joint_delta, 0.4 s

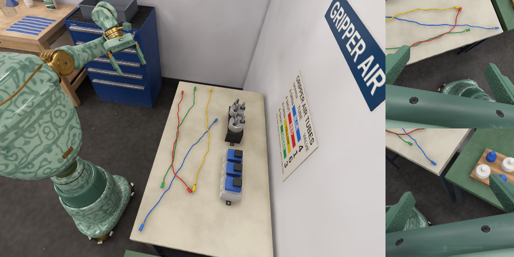R joints 6 64 27 106 -111 103 -72, 422 -424 362, 51 56 -66, 77 -63 6, 110. L joints 18 74 36 135 -120 123 -16, 327 342 463, 57 -30 -77, -37 -92 8, 110. Torso joints 447. Base. Camera 786 -266 1004, -17 58 -80, 94 33 5

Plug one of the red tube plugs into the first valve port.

R498500503500500501499500 L501500499501501500502500 B511595534
